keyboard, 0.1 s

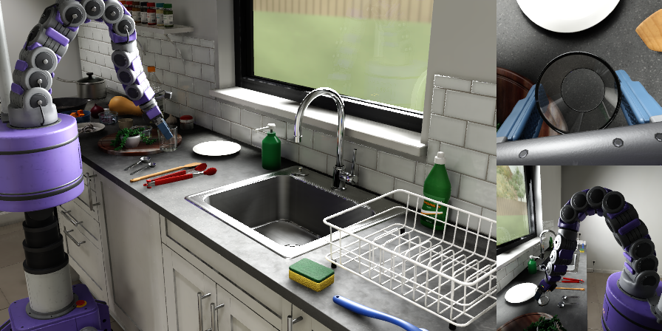R -334 602 2127, 47 88 12, 24 0 -97, 82. Base. Camera 1613, -1 33 94, 100 2 0

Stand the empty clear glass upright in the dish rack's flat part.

> d6 r15 s6 e3 x9
